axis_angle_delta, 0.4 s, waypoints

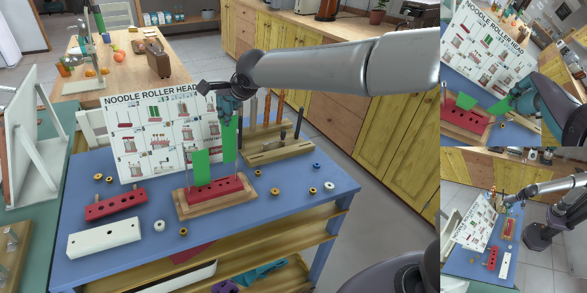R 584 220 253, 10 0 -100, 100 0 10, 0, tips 15 41 124, 24 53 126, 6 54 125, -9 40 61, -20 38 54. Base. Camera -2 435 645, 75 -25 -61, -34 -94 -3

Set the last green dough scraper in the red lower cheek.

position: -1.7 3.4 -4.4; rotation: -0.43 -0.90 -0.10 0.4; gripper: 0.0; thumb: 0.6 4.0 -2.5; index: -0.6 -2.2 -1.1; middle: -0.2 -1.8 -1.1; ring: 0.0 0.0 0.1; little: 0.0 0.1 0.0
